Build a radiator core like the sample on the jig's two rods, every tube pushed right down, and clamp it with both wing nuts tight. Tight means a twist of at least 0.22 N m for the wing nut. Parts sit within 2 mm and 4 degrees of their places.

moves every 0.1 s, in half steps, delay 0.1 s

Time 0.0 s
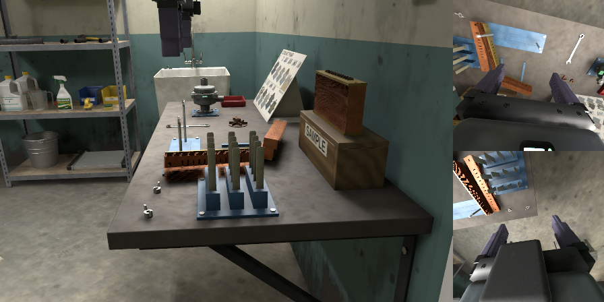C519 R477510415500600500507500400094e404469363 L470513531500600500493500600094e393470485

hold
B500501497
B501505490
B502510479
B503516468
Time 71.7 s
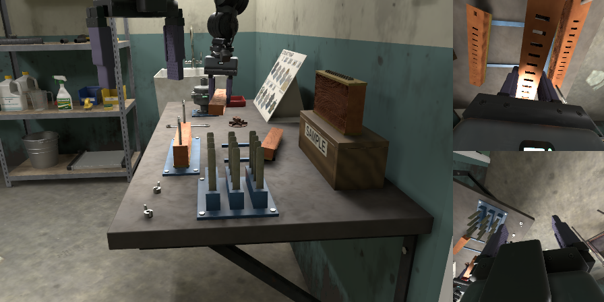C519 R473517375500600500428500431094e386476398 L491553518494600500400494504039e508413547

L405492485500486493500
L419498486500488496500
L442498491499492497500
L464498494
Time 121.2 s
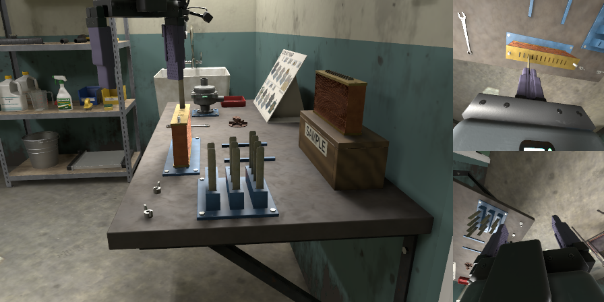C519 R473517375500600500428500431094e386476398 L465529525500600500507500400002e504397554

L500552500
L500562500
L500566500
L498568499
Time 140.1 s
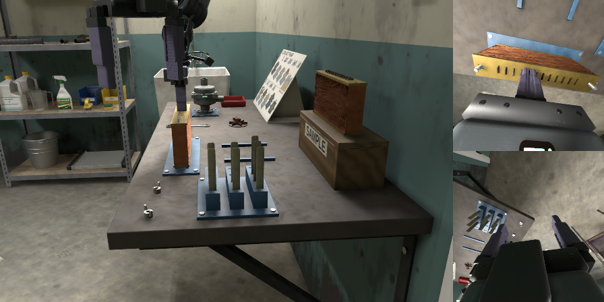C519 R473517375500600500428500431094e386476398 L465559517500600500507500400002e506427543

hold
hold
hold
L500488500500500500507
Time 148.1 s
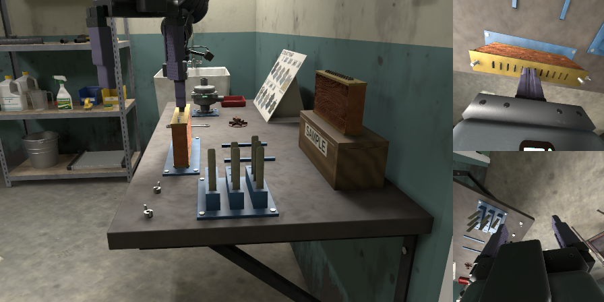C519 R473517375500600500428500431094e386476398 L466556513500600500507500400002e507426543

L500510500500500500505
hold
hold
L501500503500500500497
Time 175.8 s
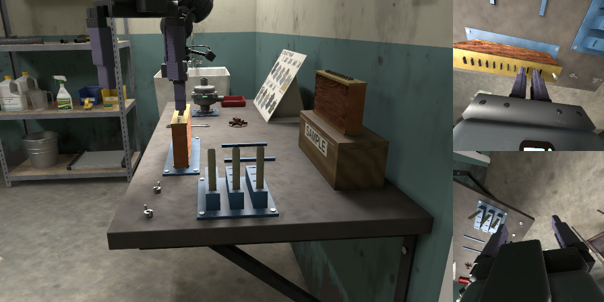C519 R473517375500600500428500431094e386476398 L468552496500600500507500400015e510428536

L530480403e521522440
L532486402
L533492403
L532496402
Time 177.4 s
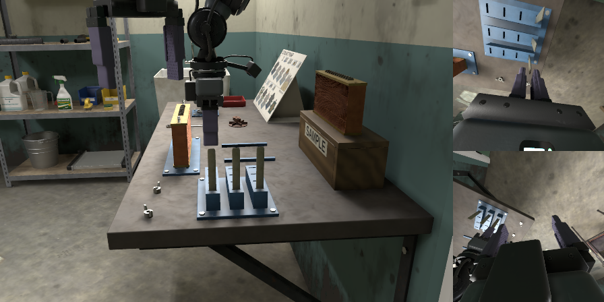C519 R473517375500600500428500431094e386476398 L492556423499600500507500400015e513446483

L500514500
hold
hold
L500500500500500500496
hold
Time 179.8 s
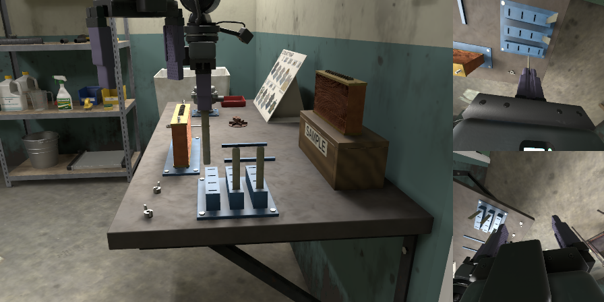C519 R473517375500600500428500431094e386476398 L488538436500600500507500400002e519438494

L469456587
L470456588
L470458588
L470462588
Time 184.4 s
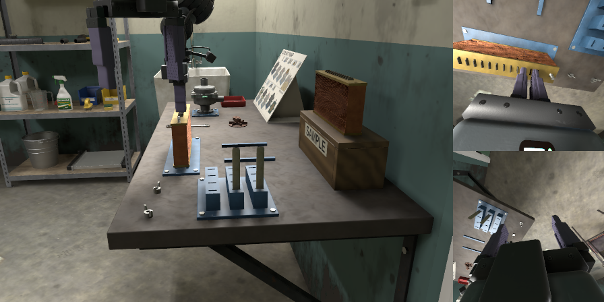C519 R473517375500600500428500431094e386476398 L469553495500600500507500400015e510430536

L542476415
L546480408e523514446
L547486407
L547490407
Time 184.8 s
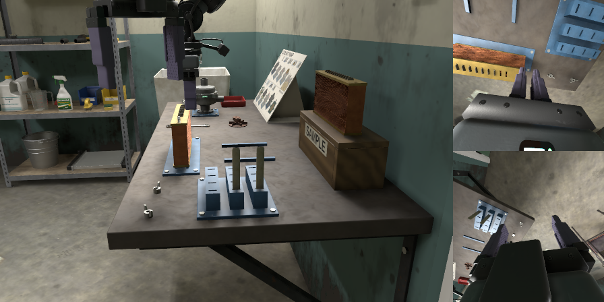C519 R473517375500600500428500431094e386476398 L478548476500600500507500400015e514431528

L546496408
L546498408
L546500408
L547500407
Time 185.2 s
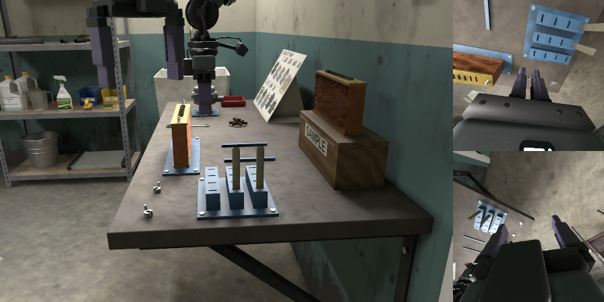C519 R473517375500600500428500431094e386476398 L489547455500600500507500400015e517436514

L547500407e507512422
L546500408e504508422
L544502412e498510425
L536516428e493512436
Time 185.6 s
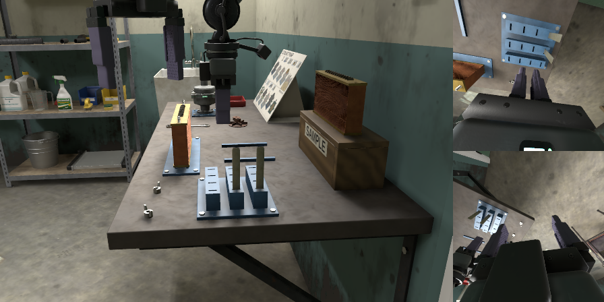C519 R473517375500600500428500431094e386476398 L499547434499600500507500400015e518439497

L526528448
L514542471
L507548485
L502542497
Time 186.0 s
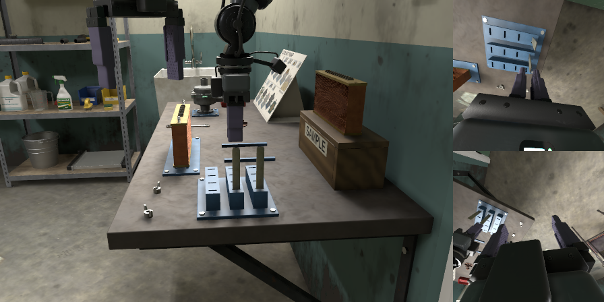C519 R473517375500600500428500431094e386476398 L504555424499600500507501400015e516443485

L502528501
L502514501
hold
hold
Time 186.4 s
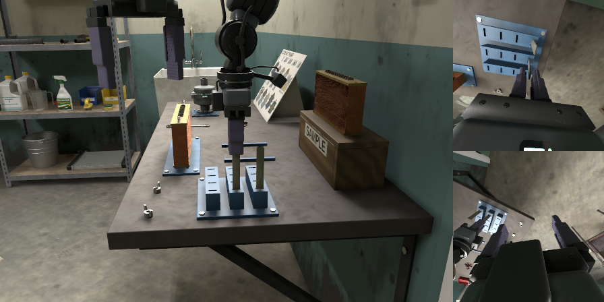C519 R473517375500600500428500431094e386476398 L504560424499600500507500400015e513446483

L500500500500500500496
hold
hold
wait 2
L500500500500500500497
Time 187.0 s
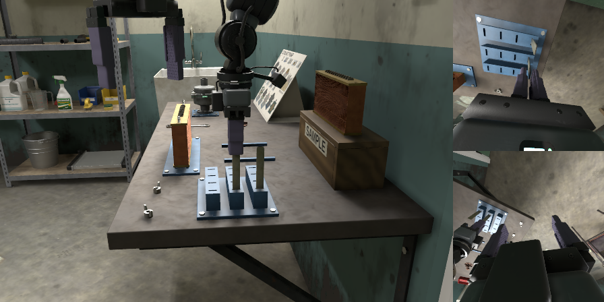C519 R473517375500600500428500431094e386476398 L504560424499600500507500400011e513446483

hold
L499500502500500500497
hold
hold
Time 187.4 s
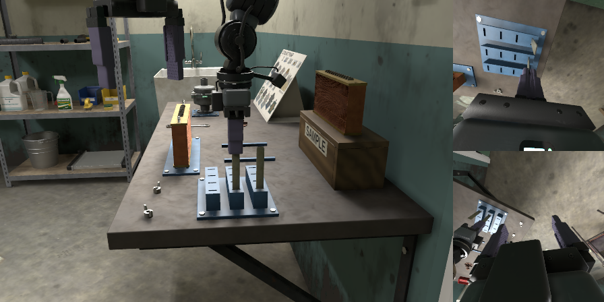C519 R473517375500600500428500431094e386476398 L504560424499600500507500400002e513446483

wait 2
L500490500500500500506
L501474498
L501452498
L498434503
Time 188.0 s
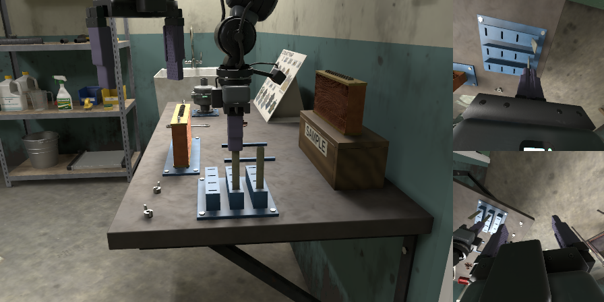C519 R473517375500600500428500431094e386476398 L504558424500600500507500400002e514445484

L488428526
L475434551
L464444567
L458452578
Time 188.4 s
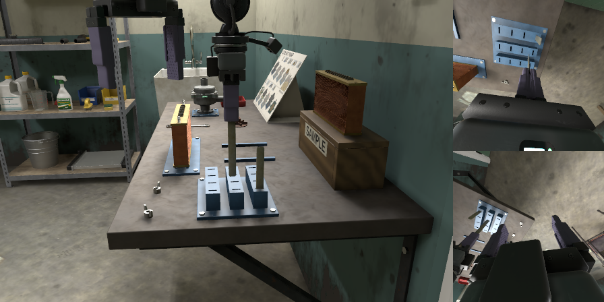C519 R473517374500600500428500431094e386476398 L502544428500600500507500400002e519438493

L455456583
L456456581e506466565
L458456582
L458456582
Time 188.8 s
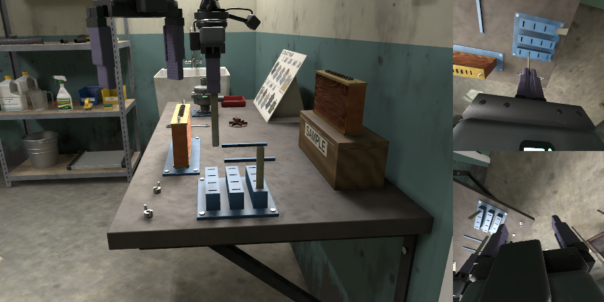C519 R473517375500600500428500431094e386476398 L492532447500600500507500400002e521431509

L454464584
L454470584
L454476587500500500500
L454484587
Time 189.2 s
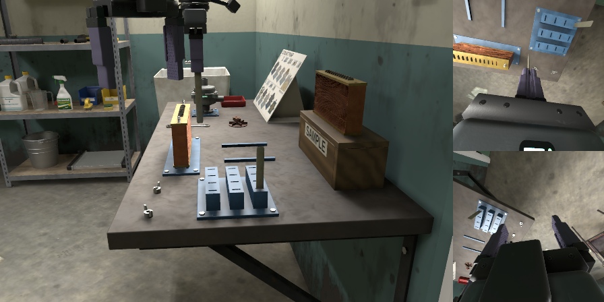C519 R473517375500600500428500431094e386476398 L482523466500600500507500400002e519424524

L452492588
L453498586
L458506578
L467514564
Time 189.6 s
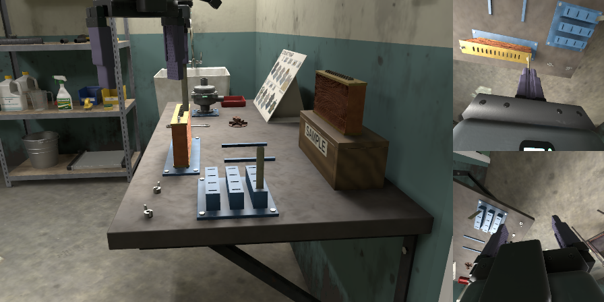C519 R473517375500600500428500431094e386476398 L471521486500600500507500400002e513415540

L481520538
L496520514
L499512502
L498504499
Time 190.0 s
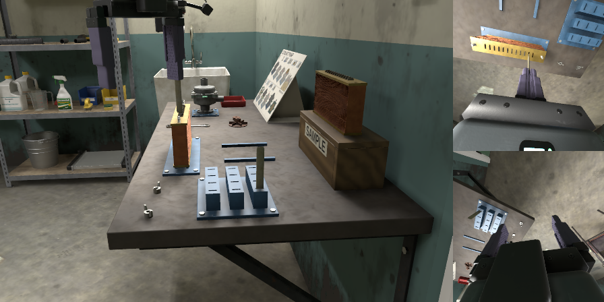C519 R473517375500600500428500431094e386476398 L467524495500600500507500400002e509411546

hold
hold
hold
hold
L500508500
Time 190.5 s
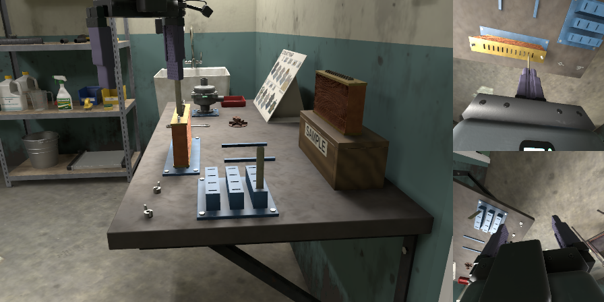C519 R473517375500600500428500431094e386476398 L466525495500600500507500400002e509412546

L500516500
L500522500
L502524501
L500538500
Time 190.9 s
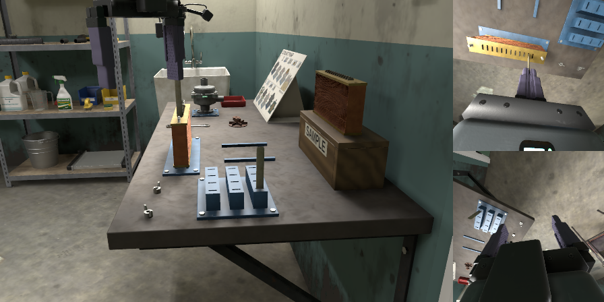C519 R473517375500600500428500431094e386476398 L467528495500600500507500400002e509414545

L500552500
L500562500e506540475
L500566500
L501566498
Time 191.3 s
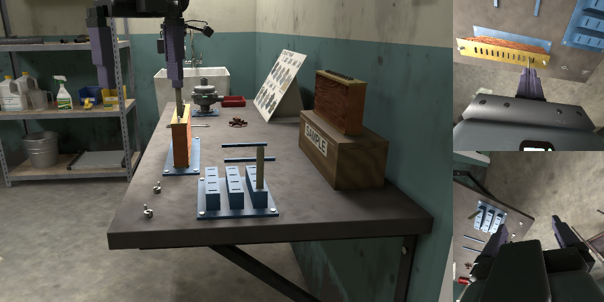C519 R473517375500600500428500431094e386476398 L467537495500600500507500400002e510421541

L499564502
L499556502
L500544500
L500530500
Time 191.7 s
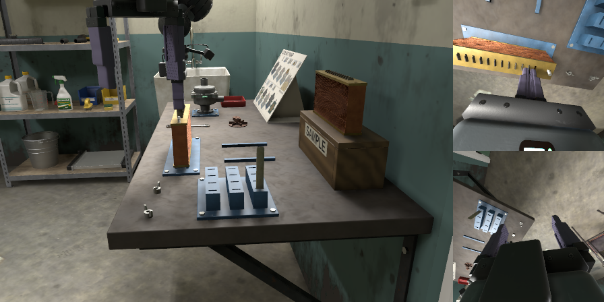C519 R473517375500600500428500431094e386476398 L467554495500600500507500400002e510431536

L500520500500500500510
L500510500500500500505
hold
L500500500
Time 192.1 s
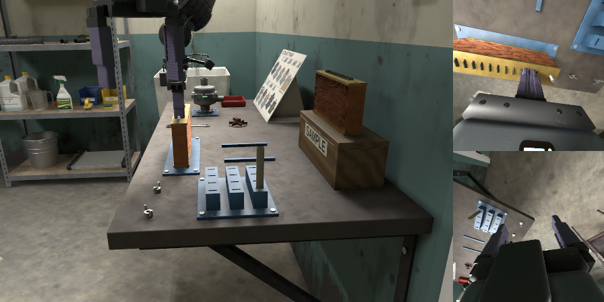C519 R473517375500600500428500431094e386476398 L467559495500600500507500400006e509434534

L500500504501500498497
hold
L500500500500500500503
hold
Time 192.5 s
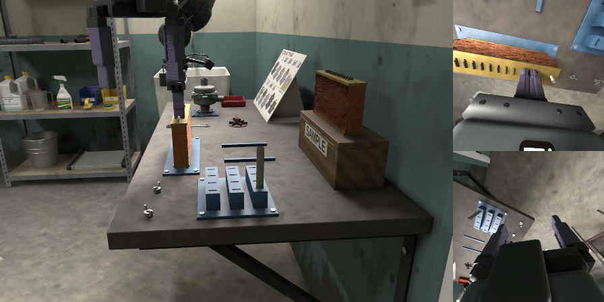C519 R473517375500600500428500431094e386476398 L467559495500600500507500400005e509434534

hold
hold
hold
hold
L500488500500500500506
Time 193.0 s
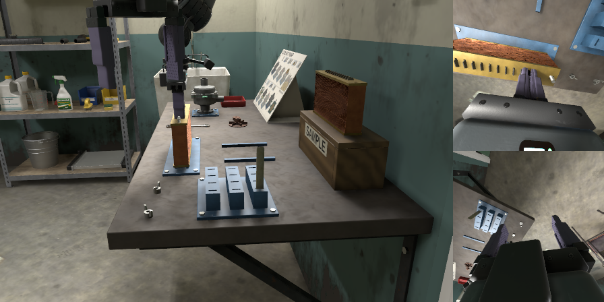C519 R473517375500600500428500431094e386476398 L467559495500600500507500400006e509434534

L502476497500500500509
L518470476
L533468452
L548470431
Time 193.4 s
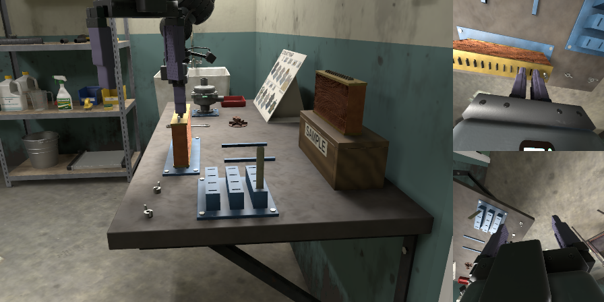C519 R473517375500600500428500431094e386476398 L469553491500600500507500400015e510432535

L558474420
L562480414e522506450
L562486414e522510443
L562492414e519514441
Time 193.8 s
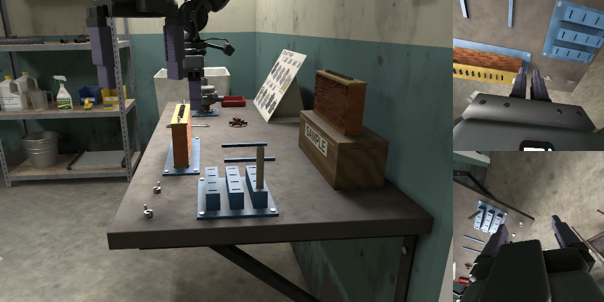C519 R473517375500600500428500431094e386476398 L482548473500600500507500400015e514431528

L561496415
L562498414
L562500414
L560500413
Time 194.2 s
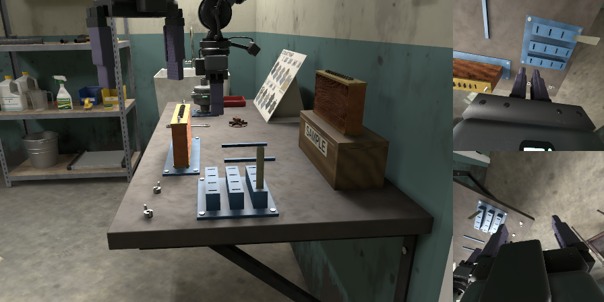C519 R473517375500600500428500431094e386476398 L496547454500600500507500400015e517435515

L560500413
L561500415
L559502419
L548514431e497506430
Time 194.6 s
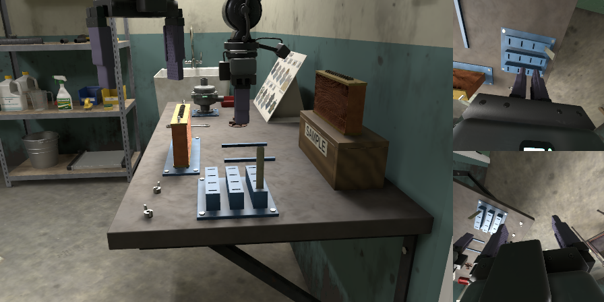C519 R473517375500600500428500431094e386476398 L510547435500600500507500400015e519438499

L535526449
L523540472
L510550488
L502544497
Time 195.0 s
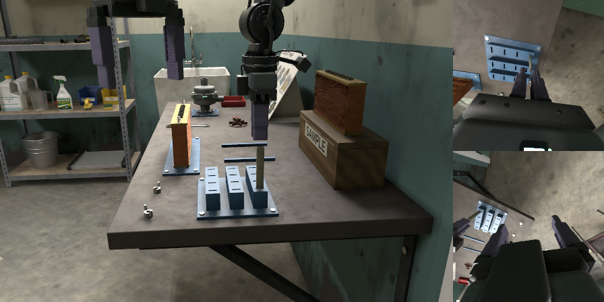C519 R473517375500600500428500431094e386475398 L517554425500600500507500400015e517441486

L501530498
L502514501
hold
L500500500
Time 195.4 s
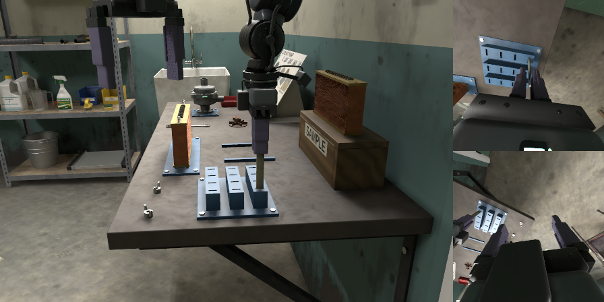C519 R473517375500600500428500431094e386476398 L517560425500600500507500400015e514444483

L500500500500500500496
hold
hold
L500500500500500500497
hold
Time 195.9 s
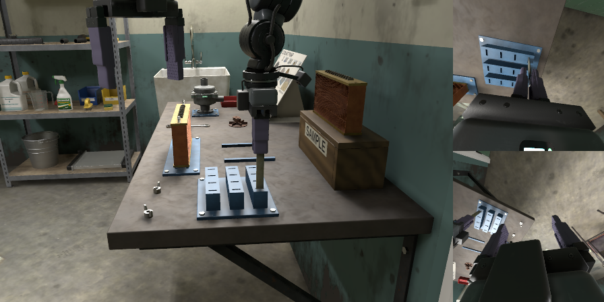C519 R473517375500600500428500431094e386476398 L517560425500600500507500400005e514444483

L500500500500500500497
hold
hold
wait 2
L500488500500500500506
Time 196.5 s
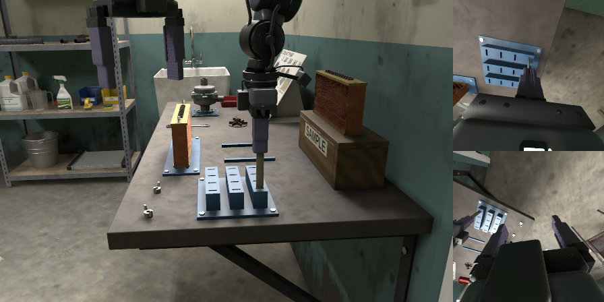C519 R473517375500600500428500431094e386476398 L517560425500600500507500400002e514444483

L500474500
L502450501
L497432505
L482428524
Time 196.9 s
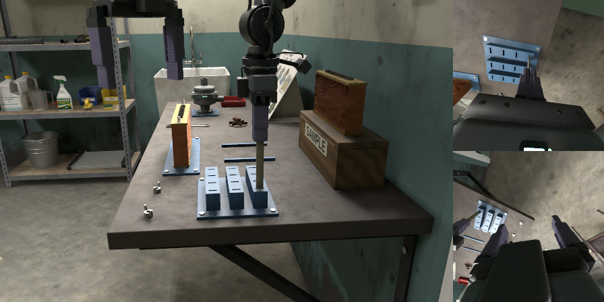C519 R473517375500600500428500431094e386476398 L517552425500600500507500400002e516441486

L465436549
L451446566
L445454572
L443456575
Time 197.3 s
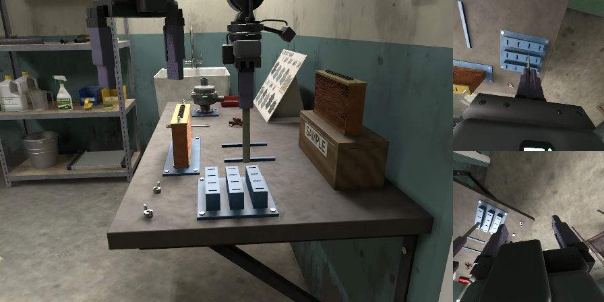C519 R473517375500600500428500431094e386476398 L509538436501600500507500400002e520434499

L442456577
L442456577
L442458577e498466560
L442464577
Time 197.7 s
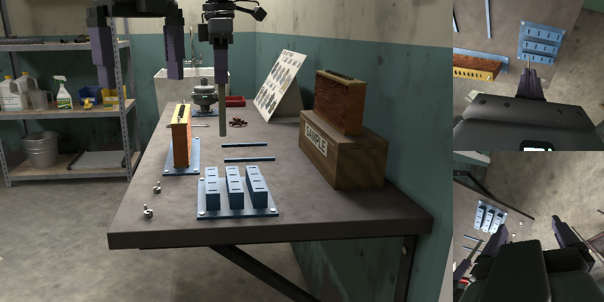C519 R473517375500600500428500431094e386476398 L495528453500600500507500400002e520428514

L442470577
L440478580
L439484582
L438492584
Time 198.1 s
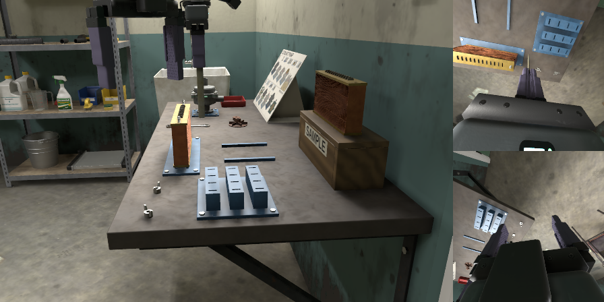C519 R473517375500600500428500431094e386475398 L482521471500600500507500400002e518422528

L439498582
L445506572
L456512558
L474518533
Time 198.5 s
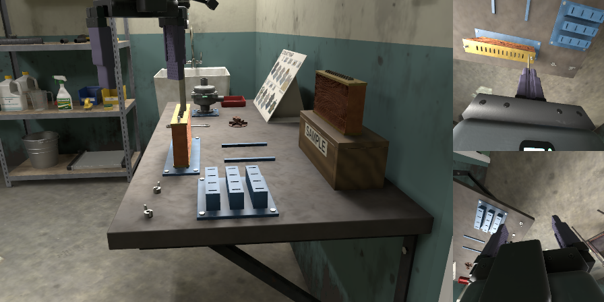C519 R473517375500600500428500431094e386475398 L469522488500600500507500400002e512416541

L491522514
L498516503
hold
hold
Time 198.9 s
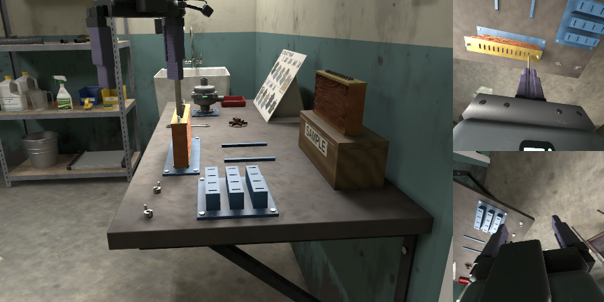C519 R473517375500600500428500431094e386475398 L467525491500600500507500400002e510415544

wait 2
L500508500
L500516500
L498520499
L498524499
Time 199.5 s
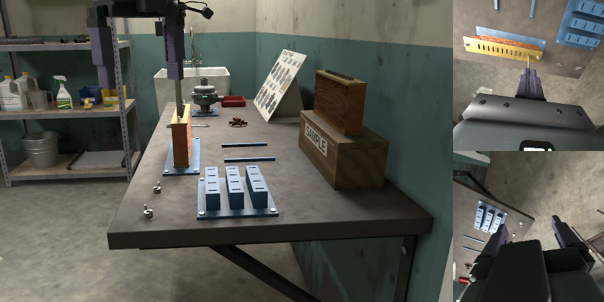C519 R473517375500600500428500431094e386475398 L467527491500600500507500400002e510416543

L500538500
L500552500
L500562500e502536478
L500566500
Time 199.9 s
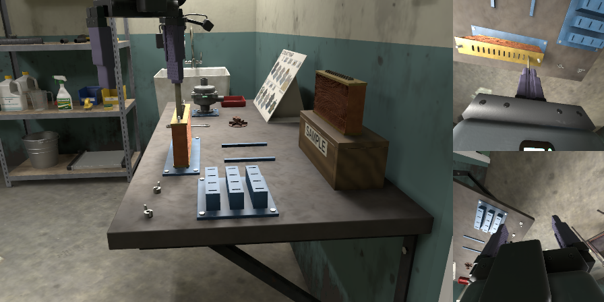C519 R473517375500600500428500431094e386475398 L467534491500600500507500400002e510421541

L500568500
L499566502
L500554500
L500542500
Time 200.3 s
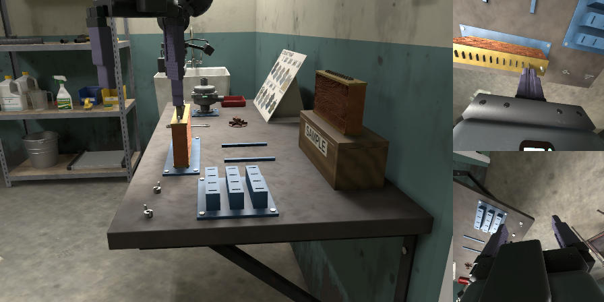C519 R473517375500600500428500431094e386475398 L467549491500600500507500400002e510431535

L500530500
L500522500500500500510
L500512500500500500505
L500502500
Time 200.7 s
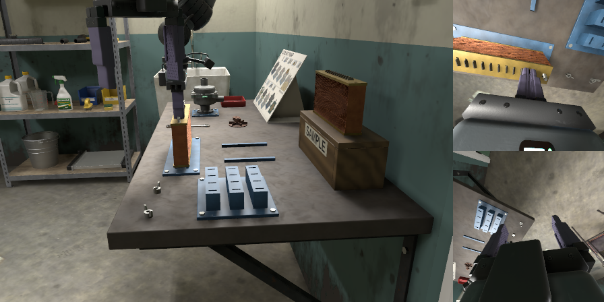C519 R473517375500600500428500431094e386475398 L467558491500600500507500400002e509435533

hold
L501500503500500500497
L501500503500500500503
hold
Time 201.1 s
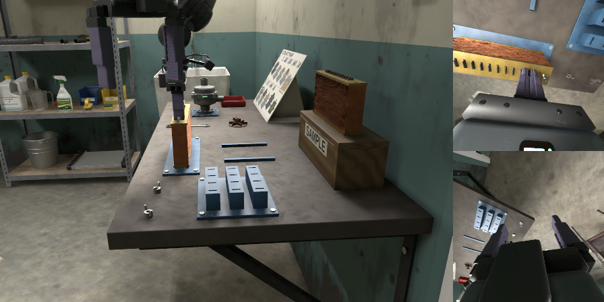C519 R473517375500600500428500431094e386475398 L467559491500600500507500400005e509436533

hold
hold
hold
hold
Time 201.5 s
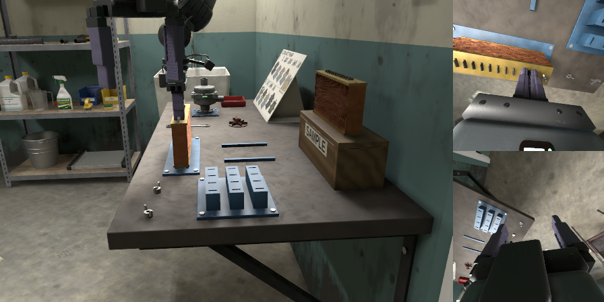C519 R473517375500600500428500431094e386475398 L467559491500600500507500400006e509436533

hold
L500488500
L499474497500498500500
L498464489500490500500
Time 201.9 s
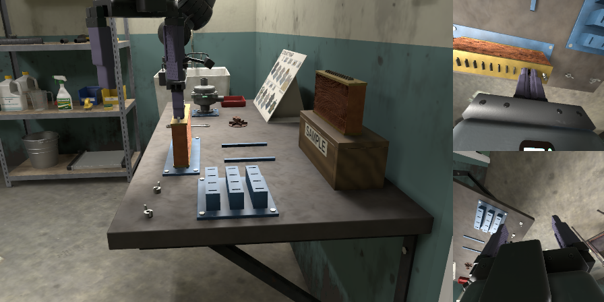C519 R473517375500600500428500431094e386475398 L467557491500600500507500400006e509435533

L495462478500482500505
L493476470500474500500
L493494462500466500508
L491500459500464500500e502526471
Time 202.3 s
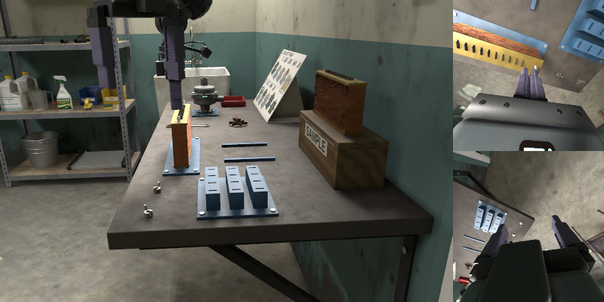C519 R473517375500600500428500431094e386475398 L466550486500600500523500403011e510433534

L491500459500464500503
L492500457500462500500
L490502460502462501503
L491502459502464501500
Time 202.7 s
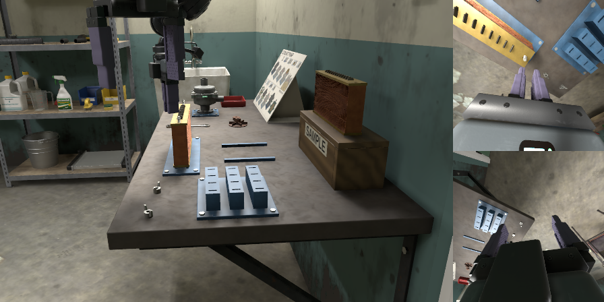C519 R473517375500600500428500431094e386476398 L464551476500600500550500414020e510439528

L492500457500464500503
L491502459500464500500
L490508460500464500503
L491518459500462500500
